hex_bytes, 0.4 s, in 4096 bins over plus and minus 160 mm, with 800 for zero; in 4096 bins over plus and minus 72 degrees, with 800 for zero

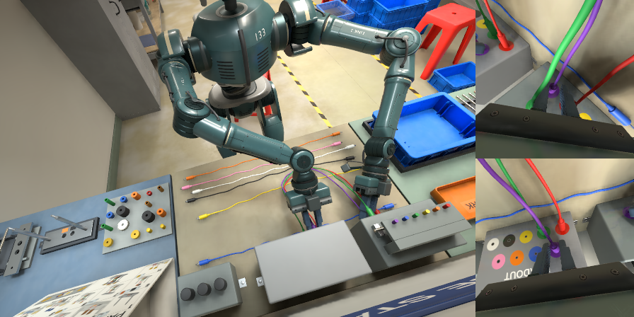R 130 644 176, 17 73 -67, 97 0 24, 19. L 298 691 218, -22 60 -77, 80 56 21, 21. Base. Camera 1538, -12 82 55, 99 14 0

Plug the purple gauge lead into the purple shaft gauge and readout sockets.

82780176A800800800D3B824802776800800800D84800800800
